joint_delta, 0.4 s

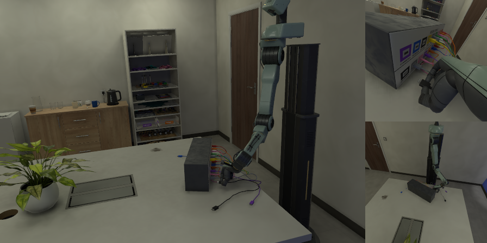R joints -45 12 64 -36 -100 154, 469 170 785, 35 -9 -93, -19 -98 2, 7, tips 23 37 128, 24 72 131, 8 54 76, -14 52 67. Torso joints 782. Base. Camera 927 1598 1574, -16 -95 -26, -98 18 -5

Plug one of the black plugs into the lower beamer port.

R526517482501511480493t501506498i501494497m500500500r500500500 B500500500
